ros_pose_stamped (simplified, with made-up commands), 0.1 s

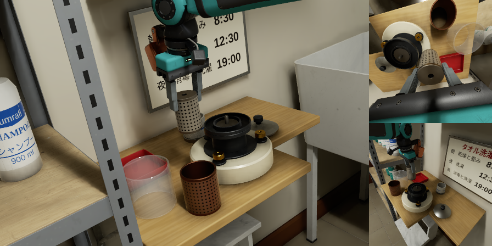R 731 161 207, 15 -1 -99, 7 100 0, 57. Camera 59 667 518, 74 -54 -40, -64 -75 -16
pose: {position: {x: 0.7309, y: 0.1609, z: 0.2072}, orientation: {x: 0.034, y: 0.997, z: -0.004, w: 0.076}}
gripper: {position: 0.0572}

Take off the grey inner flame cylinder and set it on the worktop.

pose: {position: {x: 0.7740, y: 0.1738, z: 0.1717}, orientation: {x: 0.034, y: 0.996, z: -0.002, w: 0.077}}
gripper: {position: 0.0453}
